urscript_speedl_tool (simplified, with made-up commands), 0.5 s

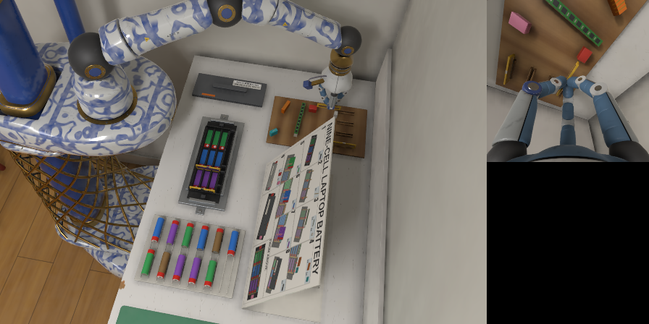R 279 1147 932, 0 100 1, 18 -1 98, 0, tips 0 -11 146, 6 4 146, -5 3 147. Base. Camera 1213, 2 85 53, 100 -2 0

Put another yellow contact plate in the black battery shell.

speedl(in_tool([0.222, -0.135, -0.009, 0.00, 0.06, 0.00]), a=5)
rq_move(255)
set_thumb([0.000, 0.000, 0.000])
set_index([0.000, 0.000, 0.000])
set_middle([0.000, 0.000, 0.000])
set_base([0.000, 0.000, 0.000])
